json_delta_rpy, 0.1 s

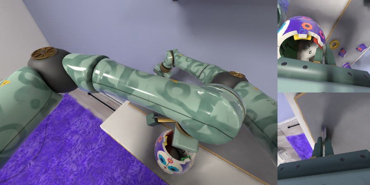R 725 -198 34, 24 22 -95, -68 -65 -32, 7. L 323 -156 135, 26 -15 -95, 86 -41 30, 7. Base. Camera 193 -9 458, 71 -8 -70, -11 -99 0

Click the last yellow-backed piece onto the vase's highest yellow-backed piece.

{"right": {"grip": 0.00}, "left": {"grip": 0.27}}
